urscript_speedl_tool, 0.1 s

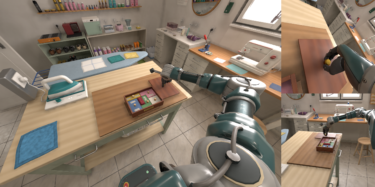R 186 529 567, 1 100 -1, 37 0 93, 15, tips 15 29 124, 24 59 125, 6 60 125, -10 40 62, -21 40 56. Base. Head -26 48. Camera 570, 0 75 66, 100 0 0

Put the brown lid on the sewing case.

speedl(in_tool([0.000, 0.000, 0.000, 0.00, 0.00, 0.00]), a=5)
rq_move(253)
set_thumb([0.000, 0.000, 0.000])
set_index([0.000, 0.000, 0.000])
set_middle([0.000, 0.000, 0.000])
set_ring([0.001, 0.000, -0.016])
set_little([0.000, 0.000, 0.000])
set_base([0.000, 0.000, 0.00])
set_head([0.00, 0.00])
